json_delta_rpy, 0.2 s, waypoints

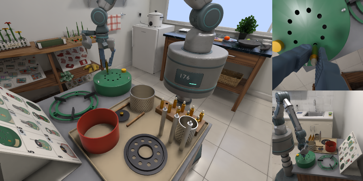R 324 -451 127, 0 0 -100, 47 -88 0, 14. Base. Camera 917 19 454, -75 -35 -56, -43 90 2

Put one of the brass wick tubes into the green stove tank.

{"arm": {"position": {"x": -0.3, "y": -0.2, "z": -9.4}, "rotation": {"roll": 0.0, "pitch": -0.1, "yaw": 0.0}, "grip": 0.09}, "base": {"forward": 0.0, "left": -0.1, "turn_left": 0.0}}
